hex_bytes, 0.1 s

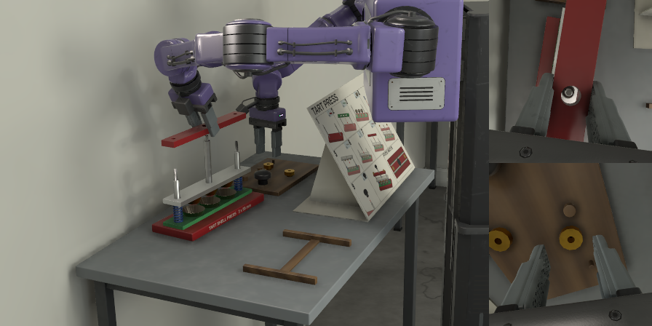R 42 657 2163, 0 100 0, -76 0 65, 46. L -109 501 1846, 26 89 38, 83 0 -56, 36. Base. Camera 723, -1 30 95, 100 4 0

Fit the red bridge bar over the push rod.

80080080080080080081B7DD7FB84982080A810FEE800800800
